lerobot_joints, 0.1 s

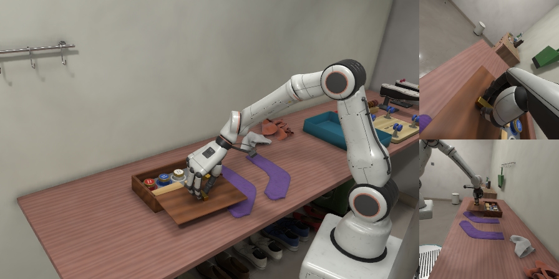R joints 9 21 111 41 52 -134, 615 44 83, 15 -4 -99, 36 93 2, 14, tips 23 44 176, 34 80 179, 9 78 178, -14 61 79, -31 59 72. Torso joints 486. Camera 63 1028 871, 43 -79 -45, -86 -51 7
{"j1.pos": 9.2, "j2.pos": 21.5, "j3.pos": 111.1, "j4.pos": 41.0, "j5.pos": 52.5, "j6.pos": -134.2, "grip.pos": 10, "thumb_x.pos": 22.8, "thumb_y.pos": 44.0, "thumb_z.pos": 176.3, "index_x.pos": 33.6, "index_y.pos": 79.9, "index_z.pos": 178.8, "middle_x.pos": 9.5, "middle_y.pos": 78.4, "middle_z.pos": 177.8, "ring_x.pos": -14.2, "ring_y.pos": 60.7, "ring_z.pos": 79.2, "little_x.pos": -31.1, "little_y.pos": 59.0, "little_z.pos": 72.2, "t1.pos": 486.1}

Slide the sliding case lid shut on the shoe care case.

{"j1.pos": 9.6, "j2.pos": 22.8, "j3.pos": 108.8, "j4.pos": 40.0, "j5.pos": 53.1, "j6.pos": -133.8, "grip.pos": 0, "thumb_x.pos": 23.5, "thumb_y.pos": 70.1, "thumb_z.pos": 167.6, "index_x.pos": 30.9, "index_y.pos": 66.5, "index_z.pos": 173.9, "middle_x.pos": 8.0, "middle_y.pos": 63.6, "middle_z.pos": 170.8, "ring_x.pos": -14.7, "ring_y.pos": 60.5, "ring_z.pos": 79.4, "little_x.pos": -30.5, "little_y.pos": 59.0, "little_z.pos": 72.3, "t1.pos": 486.1}
